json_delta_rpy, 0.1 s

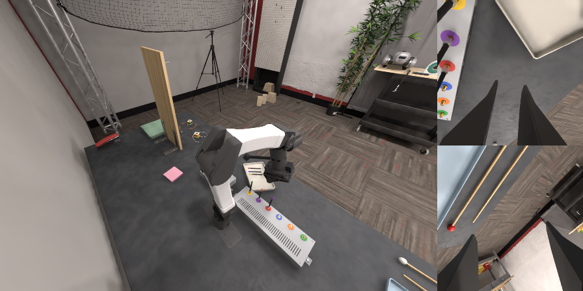R 363 -298 176, 74 4 -67, 37 81 46, 75. L 310 287 118, 15 -24 -96, 95 31 7, 27. Camera -112 70 656, 44 63 -64, 82 -57 0

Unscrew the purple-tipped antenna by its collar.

{"left": {"position": {"x": -12.8, "y": -13.0, "z": 10.4}, "rotation": {"roll": 2.6, "pitch": -0.2, "yaw": -6.1}}}
